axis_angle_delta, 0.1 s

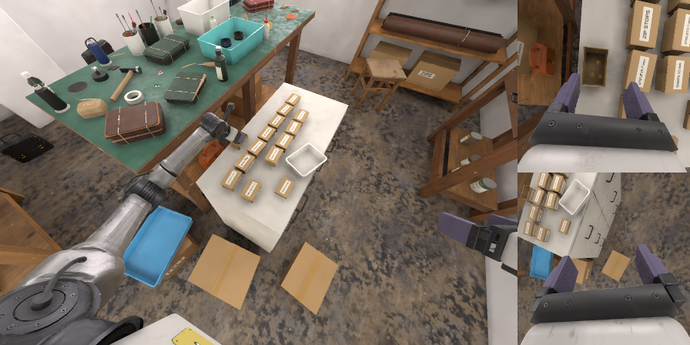R 470 -311 380, 57 33 -75, 42 -90 -8, 94. L 666 366 115, 58 -9 -81, -15 -99 0, 70. Base. Head 26 60. Camera 220 29 720, 45 22 -87, 43 -90 0

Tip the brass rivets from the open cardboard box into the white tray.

right position: 0.0 0.0 0.0
left position: 1.3 1.3 -2.7; rotation: 0.14 0.40 0.90 1.7
base: 0.0 0.0 0.0
